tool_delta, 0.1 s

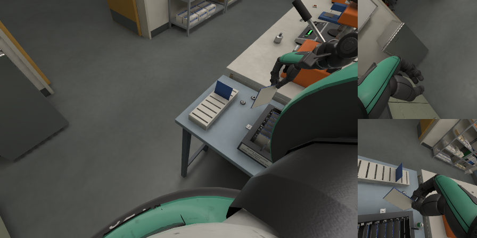R 325 386 417, 2 100 0, -34 0 94, 0, tips 15 42 124, 24 54 125, 6 54 125, -10 42 56, -22 42 51. L -550 353 39, -2 100 0, 48 1 -88, 9, tips 14 -35 124, 23 -58 126, 6 -59 125, -10 -41 66, -21 -40 59. Base. Head -29 54. Camera 631, 0 81 58, 100 0 0

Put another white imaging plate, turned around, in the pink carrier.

R478479502500498531501t503520491i498491496m499490495r500499501l500500500 L500500500500500500499i500500500m501500500r500500500l500500500
